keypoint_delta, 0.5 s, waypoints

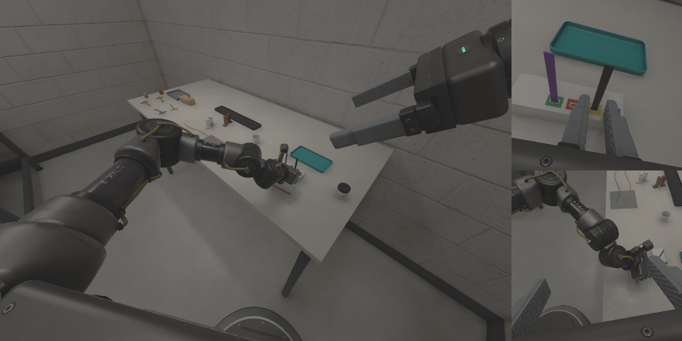R 143 116 235, -61 64 47, 54 -10 83, 110. L 154 482 504, 56 53 64, 75 2 -66, 18. Camera 539, 0 70 72, 100 0 0

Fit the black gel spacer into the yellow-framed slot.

R500500500 L492486491505501494493501504
